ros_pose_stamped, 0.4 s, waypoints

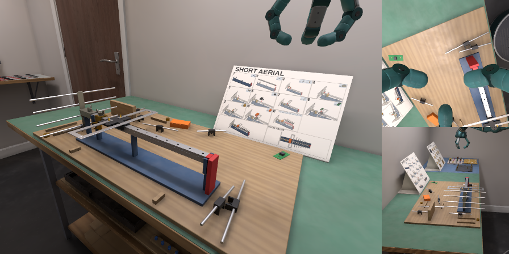R 651 -327 333, 0 0 -100, -65 76 0, 48, tips 0 -32 136, 28 16 136, -28 16 137. Base. Camera 266 -361 315, 78 50 -38, 56 -83 5
pose: {position: {x: 0.6508, y: -0.3267, z: 0.3327}, orientation: {x: 0.343, y: -0.939, z: 0.000, w: 0.000}}
gripper: {position: 0.0482}
thumb: {thumb_x: 0.0000, thumb_y: -0.0321, thumb_z: 0.1362}
index: {index_x: 0.0284, index_y: 0.0164, index_z: 0.1364}
middle: {middle_x: -0.0280, middle_y: 0.0162, middle_z: 0.1366}
base: {forward: 0.0000, left: 0.0000, turn_left: 0.000}

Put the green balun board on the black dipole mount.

pose: {position: {x: 0.6505, y: -0.3268, z: 0.3328}, orientation: {x: 0.343, y: -0.939, z: 0.000, w: 0.000}}
gripper: {position: 0.0481}
thumb: {thumb_x: 0.0000, thumb_y: -0.0317, thumb_z: 0.1362}
index: {index_x: 0.0283, index_y: 0.0168, index_z: 0.1367}
middle: {middle_x: -0.0274, middle_y: 0.0159, middle_z: 0.1365}
base: {forward: 0.0207, left: 0.0000, turn_left: 0.000}
